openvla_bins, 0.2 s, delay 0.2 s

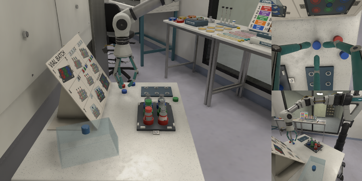R -57 -28 1163, 1 90 44, 57 -37 73, 35, tips 0 -24 200, 21 12 199, -20 12 199. Base. Camera 536, -1 -89 -45

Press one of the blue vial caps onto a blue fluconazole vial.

128 139 134 128 128 128 50 128 128 128 128 128 128 128 128 128 128 128 128
